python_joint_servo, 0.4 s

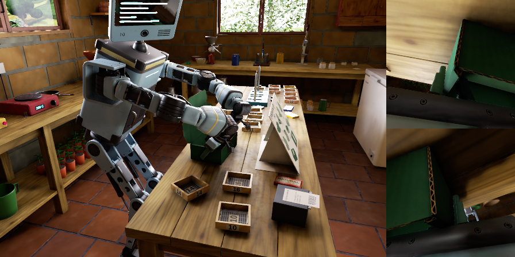R joints 105 21 -109 71 -64 86 59, 453 -132 791, -56 6 -83, -23 -97 8, 12. L joints 102 5 -101 49 102 -100 -146, 507 99 801, -49 16 -86, -19 -98 -7, 21. Torso joints 423. Base. Camera 713 -1303 1406, -24 90 -37, 97 25 -2
right.servo_j([1.824, 0.366, -1.896, 1.231, -1.112, 1.505, 1.033])
right.gripper.move(0.012)
left.servo_j([1.776, 0.088, -1.771, 0.847, 1.783, -1.742, -2.540])
left.gripper.move(0.021)
torso.move(0.423)
base.move(0.000, 0.000, 0.000)

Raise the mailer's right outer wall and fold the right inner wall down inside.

right.servo_j([1.807, 0.331, -1.905, 1.169, -1.094, 1.553, 1.013])
right.gripper.move(0.010)
left.servo_j([1.723, -0.039, -1.805, 0.586, 1.776, -1.836, -2.646])
left.gripper.move(0.000)
base.move(0.000, 0.000, 0.001)
